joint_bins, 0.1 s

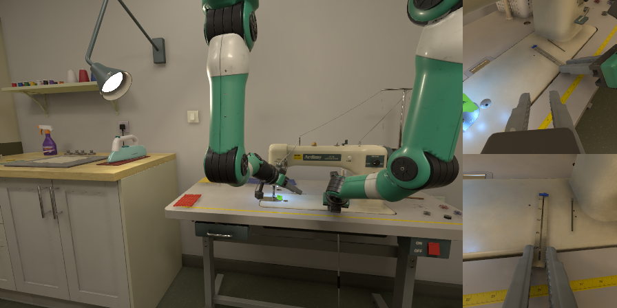R joints -33 -2 73 -54 -37 -108, 392 -85 16, 80 -6 -59, -7 -100 0, 15. L joints -1 -16 103 49 -48 -62, 334 59 98, 63 -57 -53, -67 -74 0, 24. Torso joints 337. Base. Camera -492 37 365, 94 32 -15, 32 -95 -2

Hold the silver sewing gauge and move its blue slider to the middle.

129 117 143 134 132 117 0 121 134 122 124 129 132 76 128 128 128 128
